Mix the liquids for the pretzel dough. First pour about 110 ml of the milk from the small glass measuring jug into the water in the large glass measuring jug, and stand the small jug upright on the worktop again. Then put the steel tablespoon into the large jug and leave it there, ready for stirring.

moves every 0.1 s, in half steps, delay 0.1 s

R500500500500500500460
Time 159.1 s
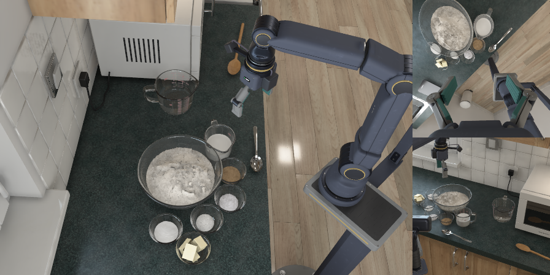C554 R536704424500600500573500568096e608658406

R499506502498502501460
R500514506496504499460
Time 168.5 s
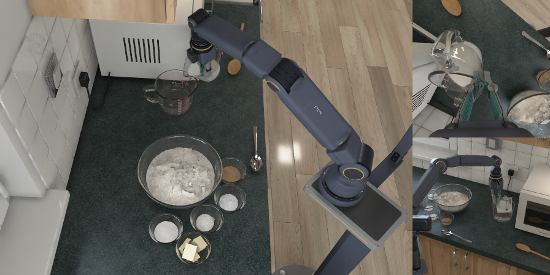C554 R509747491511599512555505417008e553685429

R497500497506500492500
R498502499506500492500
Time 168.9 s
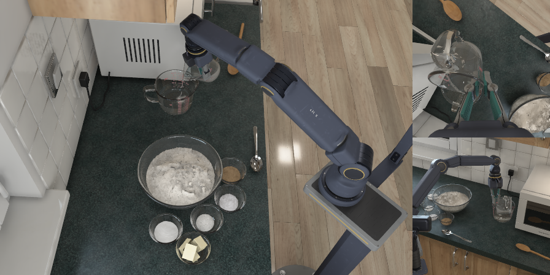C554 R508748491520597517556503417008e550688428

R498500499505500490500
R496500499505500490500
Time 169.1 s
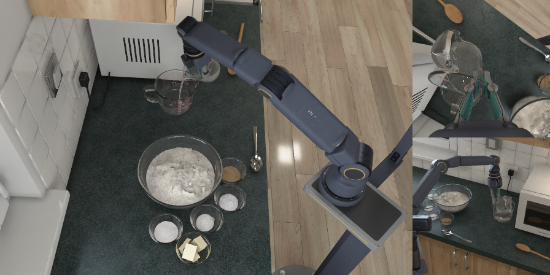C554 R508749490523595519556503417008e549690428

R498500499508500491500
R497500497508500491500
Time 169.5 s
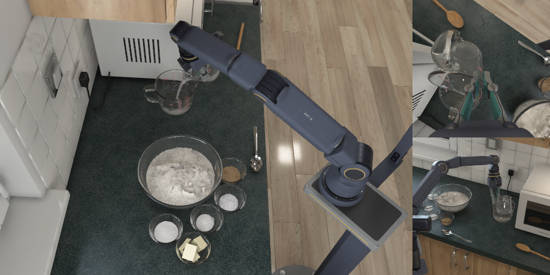C554 R507749490529593522556503417008e546693427

R496500499507500489500
R496500499508500491500
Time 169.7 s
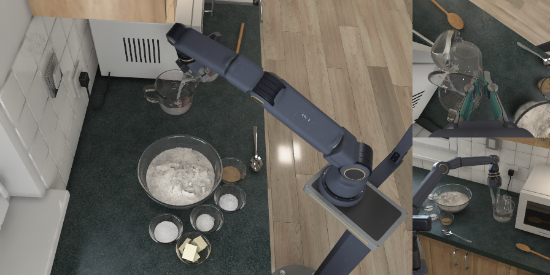C554 R507750490533591524556502417008e545695427

R498500499506500492500
R497498497505500490500
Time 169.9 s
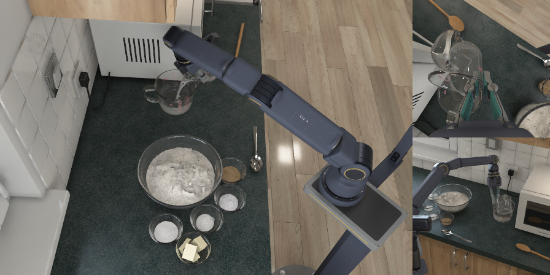C554 R506750490536590526556502417008e543697427

R497500497507500489500
R496500499508500491500
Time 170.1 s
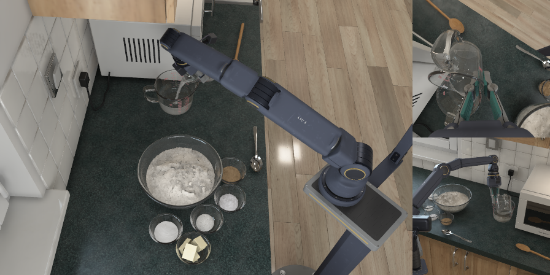C554 R506750489540588528556501417008e542699427

hold
hold
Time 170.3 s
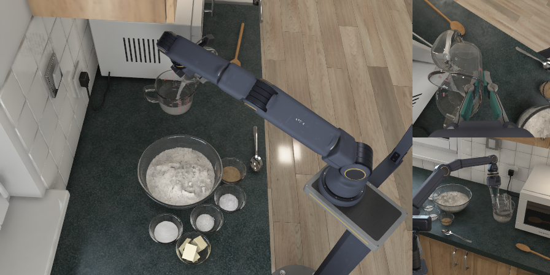C554 R506750489542586530556501417008e541701427

hold
hold
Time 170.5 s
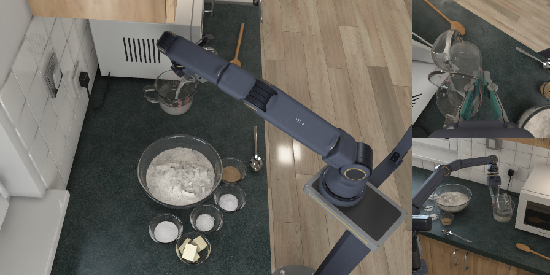C554 R506750489542586529556501417008e541701427

hold
hold
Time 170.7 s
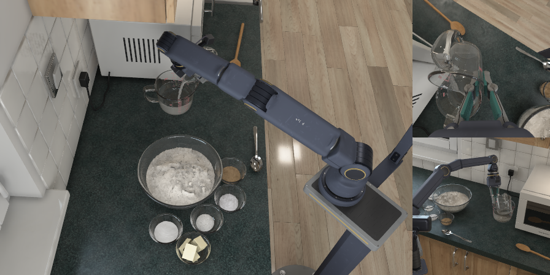C554 R506750489542586529556501417008e541701427

hold
R500496500500500500500
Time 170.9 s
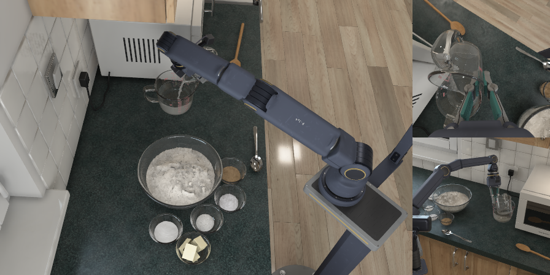C554 R506750489542586529556501417008e541701427

R504494501495500512500
R507492504488500524500
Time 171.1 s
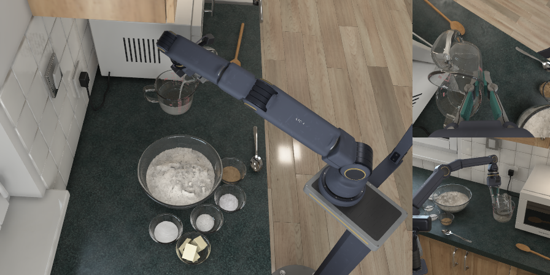C554 R506750489541587529556501417008e541701427

R510490505486500529500
R510488505485500527500
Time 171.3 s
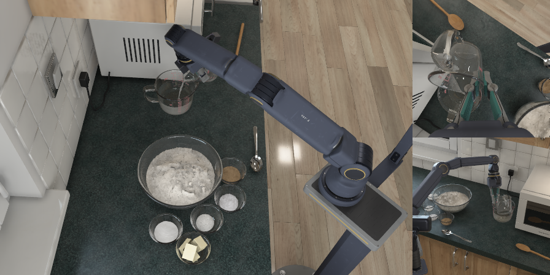C554 R507749490531592523556502417008e544696427

R507486504485500527500
R507484504488500529500
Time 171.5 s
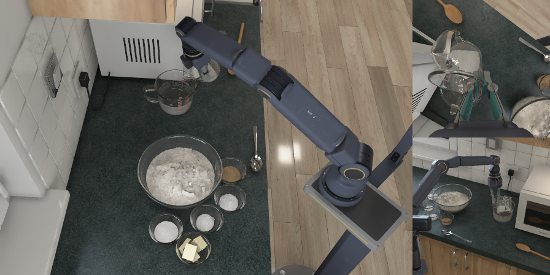C554 R508748490521596517556503417008e548690428

R507482504488500529500
R507480502485500527500
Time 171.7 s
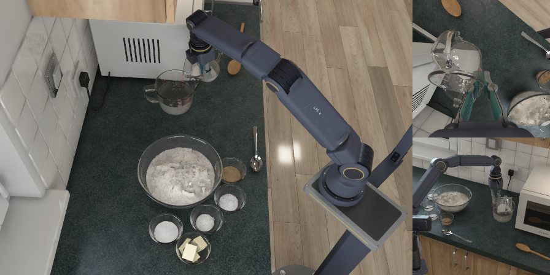C554 R509747491509599512555505417008e553686429

R505480503485500527500
R503484503487500527500
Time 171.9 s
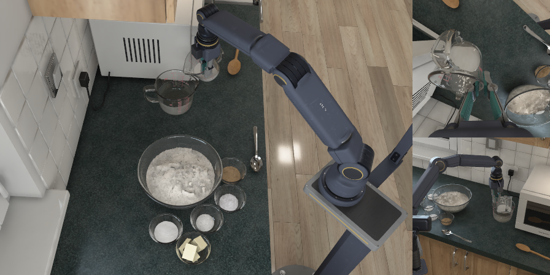C554 R509745491499600505555505417008e557682431

R503492503492502517500
hold
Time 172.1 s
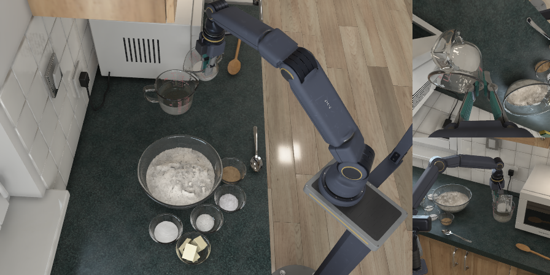C554 R510744492489599500554506416008e561680433

hold
R500496500
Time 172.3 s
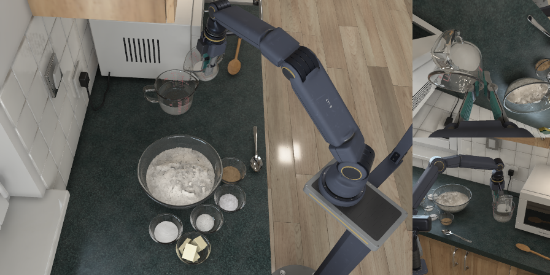C554 R510744492489599500554506416008e562679433

hold
hold
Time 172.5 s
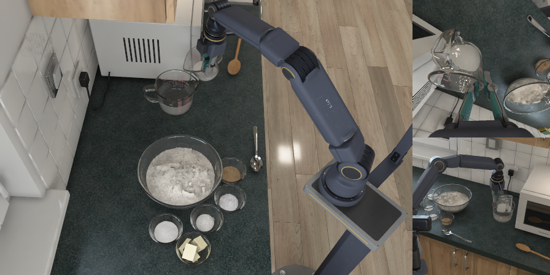C554 R510744492489599500554506416008e562679433

hold
R502498499500498500500
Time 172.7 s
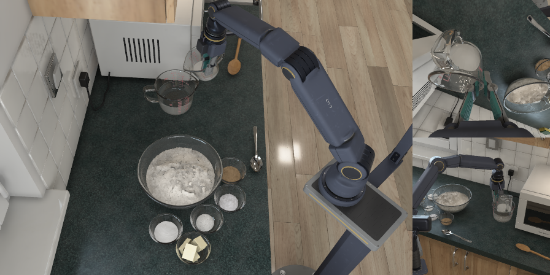C554 R510744492489599500554506416008e562679433

R504496493499494502500
R511494486499488502500
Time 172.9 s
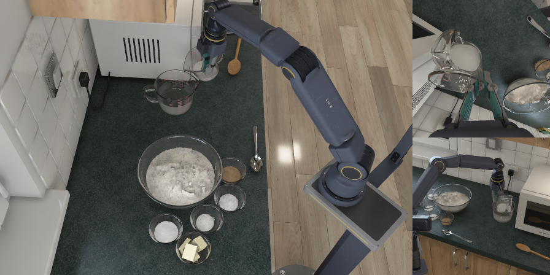C554 R510744491489599499555506417008e562679433

R520492475495480504500
R525492465490472503500
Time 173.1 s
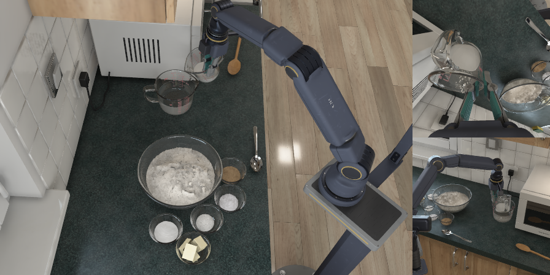C554 R512743489487599497559505420008e563678432

R530492462490468503500
R530494462491466505500
